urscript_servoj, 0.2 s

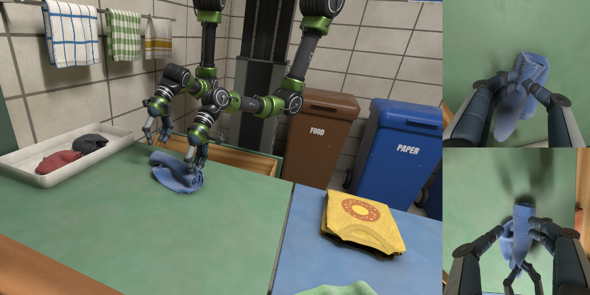R joints -5 -9 121 -13 -65 -164, 495 -212 904, 15 -3 -99, -97 18 -16, 40, tips 0 -29 145, 12 28 147, -12 28 146. L joints -36 7 95 -24 -58 -148, 528 -45 853, 16 -3 -99, 98 -15 16, 4, tips 0 17 145, 12 -5 147, -12 -4 147. Torso joints 656. Base. Camera 1179 264 1273, -86 -29 -43, -36 93 8
servoj([-0.0926, -0.1526, 2.1054, -0.2319, -1.1272, -2.8573]) # right
rq_move(175) # right
set_thumb([0.000, -0.029, 0.145]) # right
set_index([0.012, 0.028, 0.147]) # right
set_middle([-0.012, 0.028, 0.146]) # right
servoj([-0.6281, 0.1149, 1.6624, -0.4198, -1.0186, -2.5841]) # left
rq_move(246) # left
set_thumb([0.000, 0.017, 0.145]) # left
set_index([0.012, -0.005, 0.147]) # left
set_middle([-0.012, -0.004, 0.147]) # left
set_torso([0.656])
set_base([0.000, 0.000, 0.0000])

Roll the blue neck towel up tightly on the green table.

servoj([-0.1742, -0.1268, 2.0758, -0.2341, -1.1251, -2.8534]) # right
set_index([0.012, 0.027, 0.147]) # right
set_middle([-0.012, 0.027, 0.146]) # right
servoj([-0.5743, 0.0704, 1.7146, -0.4349, -1.0363, -2.5754]) # left
rq_move(255) # left
set_thumb([0.000, 0.005, 0.140]) # left
set_index([0.012, 0.004, 0.143]) # left
set_middle([-0.012, 0.007, 0.142]) # left
